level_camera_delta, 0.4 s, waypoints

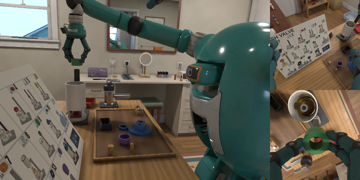R -250 71 832, 1 100 0, -94 1 33, 36, tips 0 -27 145, 12 26 146, -12 27 146. L 3 -92 364, -77 56 31, 41 4 91, 126, tips 0 75 145, 12 -74 147, -12 -74 147. Base. Camera 333, 1 23 97, 100 -5 0

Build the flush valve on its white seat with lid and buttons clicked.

R498564501500500504485t500516495i500487497m500486496 L500500500500500500500 B500500500
